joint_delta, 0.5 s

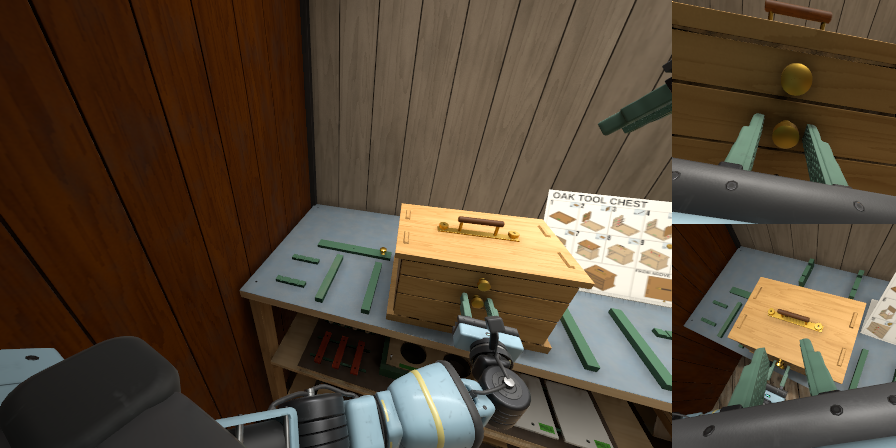R joints 117 12 -47 45 78 -89 -15, 663 -103 533, 46 51 -72, 75 -67 0, 34. L joints 54 -13 -53 54 -66 -65 87, 657 -15 137, 96 27 1, 27 -96 -7, 42. Torso joints 493. Base. Head 30 31. Camera 124 46 601, 74 44 -51, 51 -86 0

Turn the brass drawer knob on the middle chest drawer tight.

L500500504508510500479458 B500500500 E499500
